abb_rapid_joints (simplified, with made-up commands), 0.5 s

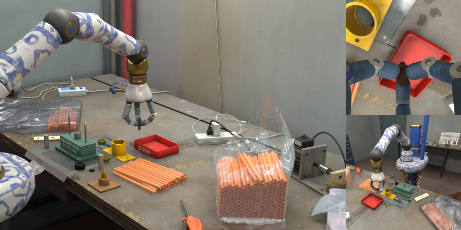R joints -7 52 5 65 -5 60 11, 658 97 94, 5 0 -100, 100 1 5, 9, tips 0 -14 132, 10 6 132, -11 6 132. Torso joints 481. Base. Camera -387 -1312 718, 61 72 -32, 77 -64 2
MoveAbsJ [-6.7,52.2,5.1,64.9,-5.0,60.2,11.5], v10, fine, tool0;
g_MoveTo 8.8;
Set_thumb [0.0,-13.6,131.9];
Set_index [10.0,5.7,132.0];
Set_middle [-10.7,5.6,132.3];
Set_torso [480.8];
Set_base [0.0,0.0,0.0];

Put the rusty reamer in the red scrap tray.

MoveAbsJ [-3.7,65.0,5.0,44.4,-4.9,66.3,6.8], v200, fine, tool0;
g_MoveTo 0.0;
Set_thumb [0.0,-7.9,128.3];
Set_index [2.2,1.6,126.3];
Set_middle [-2.7,-0.1,126.4];
Set_base [-0.1,-0.1,0.0];
